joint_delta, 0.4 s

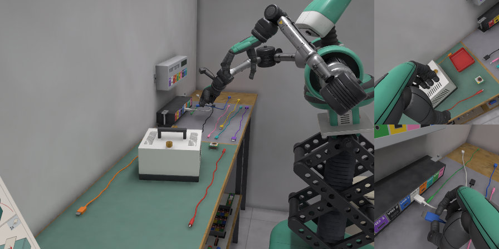R joints 97 31 -98 97 -136 95 -31, 612 -126 60, 42 15 -89, 31 -95 -1, 5, tips 18 33 107, 18 59 109, 7 45 63, -10 43 56, -22 42 51. L joints -30 84 85 131 94 -96 36, 373 332 308, 0 0 -100, -100 0 0, 61, tips 15 -9 125, 21 -85 126, 4 -85 125, -12 -86 122, -27 -87 110. Torso joints 192. Base. Camera 218 1621 538, 24 -92 -30, -97 -26 1

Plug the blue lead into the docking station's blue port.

R472387511319521551564495t500510495i502489494m500499500r499500500l500500500 L500500500500500500500501t500500500i500501500m500500500r500500500l500500500 B500500500
